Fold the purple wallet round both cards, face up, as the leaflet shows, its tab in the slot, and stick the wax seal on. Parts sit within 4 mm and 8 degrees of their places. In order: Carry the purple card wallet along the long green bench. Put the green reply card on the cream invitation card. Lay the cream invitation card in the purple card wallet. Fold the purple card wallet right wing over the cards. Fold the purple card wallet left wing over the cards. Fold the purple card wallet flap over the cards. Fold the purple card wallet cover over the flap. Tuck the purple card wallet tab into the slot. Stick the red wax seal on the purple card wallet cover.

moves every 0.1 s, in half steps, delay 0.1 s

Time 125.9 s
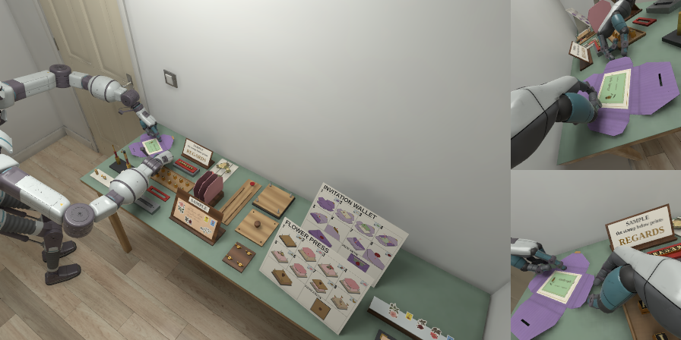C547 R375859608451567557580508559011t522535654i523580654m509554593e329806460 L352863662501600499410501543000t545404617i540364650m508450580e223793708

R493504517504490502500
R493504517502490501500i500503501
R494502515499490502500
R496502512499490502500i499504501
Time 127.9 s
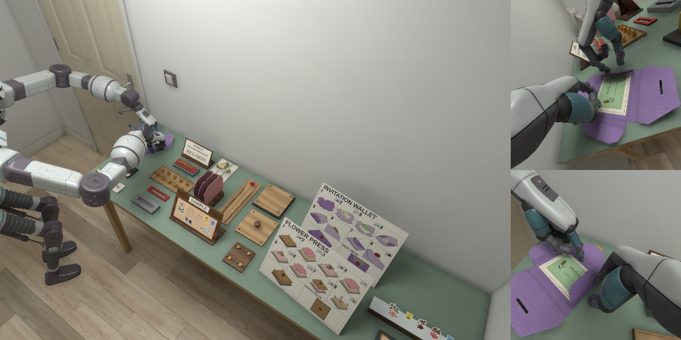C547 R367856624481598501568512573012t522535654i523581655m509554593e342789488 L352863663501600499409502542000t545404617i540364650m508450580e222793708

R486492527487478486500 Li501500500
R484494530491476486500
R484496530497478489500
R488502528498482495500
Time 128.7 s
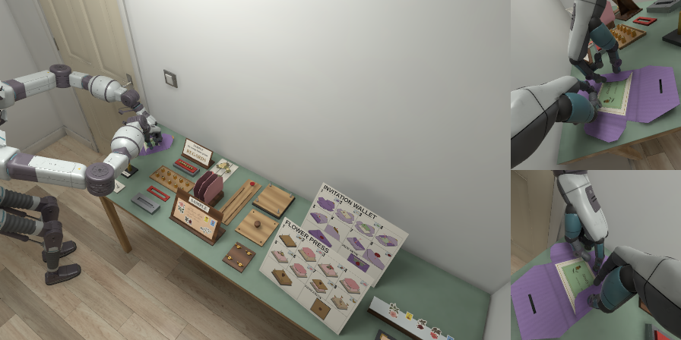C547 R363855633495599490549511587012t522535654i523581655m509554593e344787501 L352864663501600499410501543000t545404617i541362649m508450580e223793708

R507502486
R509502482 L498508499
R511502483e501492485 Li500504501
R510502485
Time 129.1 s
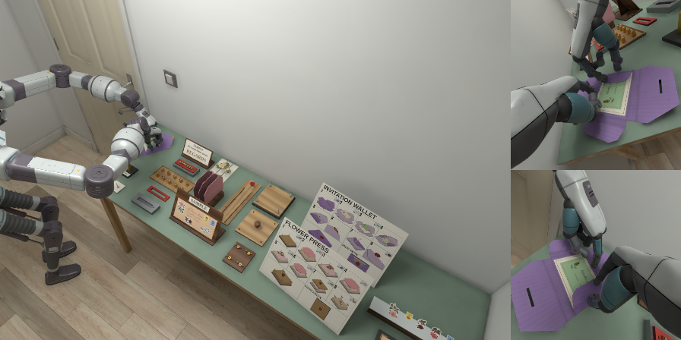C547 R364856630495599490549511587012t522535654i523581655m509554593e344787498 L352864663501600499410501543000t545404617i540363649m508450580e223793708

R509502487 Li500504502
R506506489 Li500505502
R505506491
Li500505502
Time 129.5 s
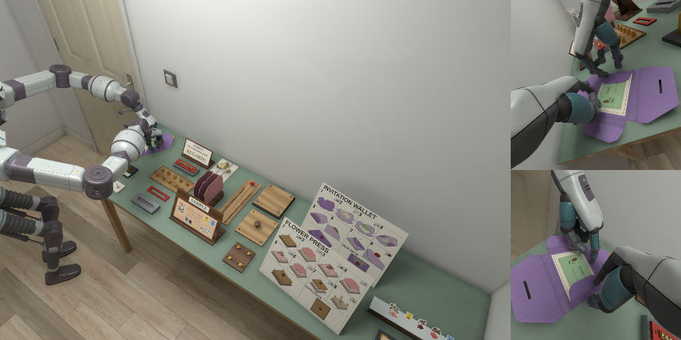C547 R366856628495599491549511587012t522535654i523581655m509554593e344787496 L352864663501600499410502543000t545404617i540363649m508450580e223793708

R502502501
R496498512
R490494519 Li500505502
R490490519
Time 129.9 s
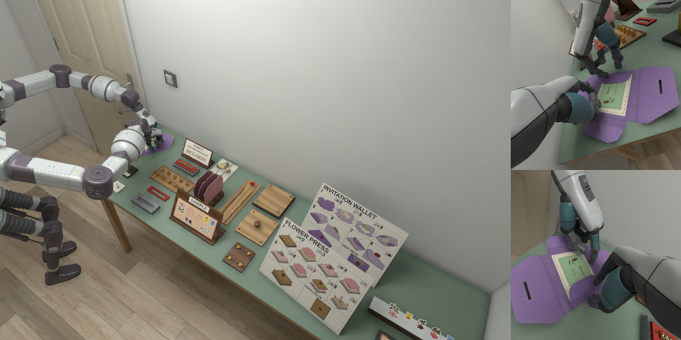C547 R365856629495599490549511586012t522535654i523581655m509554593e344787496 L352864662501600499410502543000t545404617i540363649m508450580e223793708

R492486516
R495478509503504499500
R500472500503508499500
R506468489504514497500
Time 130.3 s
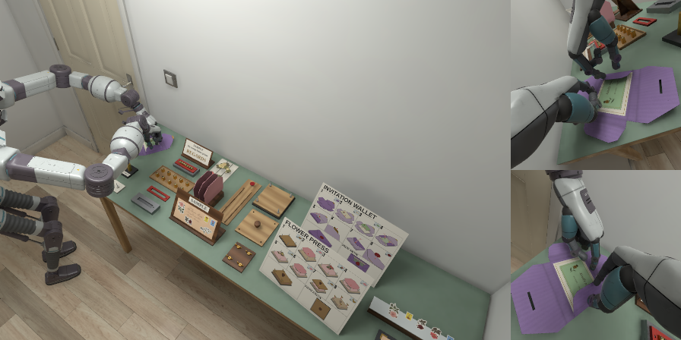C547 R364852631496600491551510586012t522535654i523581655m509554593e344786498 L352864663501600499410502543000t545404617i540363649m508450580e222793708

R507466481504520497500e500482478 Li500505502
R511474474503522499500e500484478
R514482473500520500500e499490479 Li500506502
R509494482500514500500e499496488
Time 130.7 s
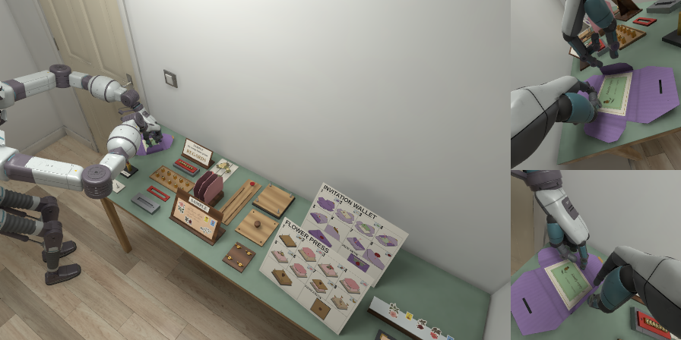C547 R366846627496600494563507577012t522535654i523581655m509554593e345783494 L352864662501600499410502543000t545404617i540364650m508450580e223793708

hold
L499510502
hold
hold
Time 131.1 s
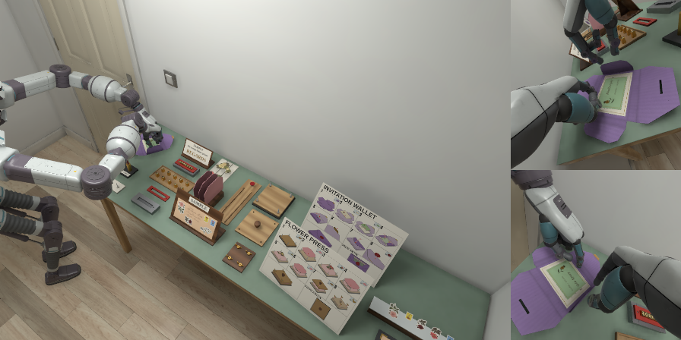C547 R366845625496600495566507575012t522535654i523581655m509554593e344782492 L353864663502600499410502543000t545404617i541364650m508450580e223793708

hold
Li499505502
R502502501 L497508501
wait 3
R506502489508508511500
R511504479517516520500
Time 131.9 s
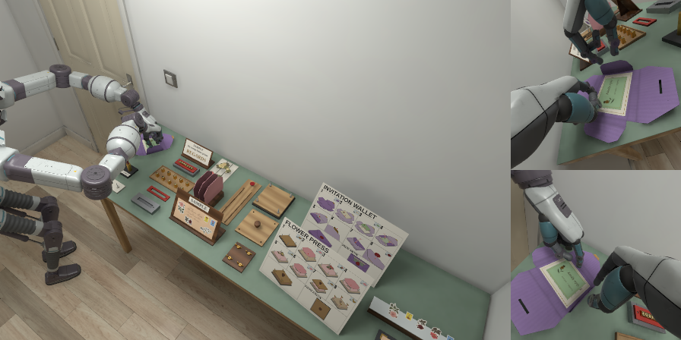C547 R366845625496600495566507575012t522535654i523581655m509554593e344782493 L352863662501600499410502543000t545404617i540364650m508450580e222793708

R514506473521518525500
R513506475521518525500 L500508500
R511506474519518524500
R510508476519518524500
